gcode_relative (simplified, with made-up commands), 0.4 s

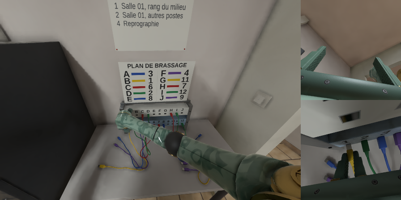R 639 -113 915, 44 -16 -88, -36 -93 -1, 13. L 219 349 1301, 0 -14 99, -90 -44 -6, 110. Base. Head -25 32. Camera 125 -38 1467, 77 -36 -53, -42 -91 0

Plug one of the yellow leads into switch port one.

T1 G91 G1 X8.1 Y-3.0 Z-0.5 A0.0 B0.0 C0.0 S0.0
